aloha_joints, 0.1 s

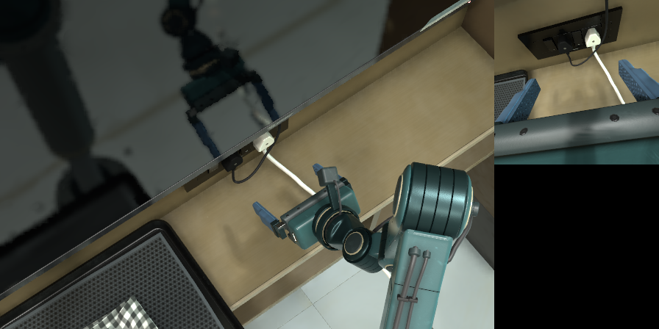R joints 2 44 134 -44 -33 121, 445 157 886, 59 57 -58, 70 -72 0, 110. Camera -93 114 2117, 42 9 -90, 17 -98 -2
[0.030, 0.761, 2.338, -0.774, -0.574, 2.114, 1.00]

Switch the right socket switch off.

[0.038, 0.746, 2.350, -0.778, -0.564, 2.109, 1.00]
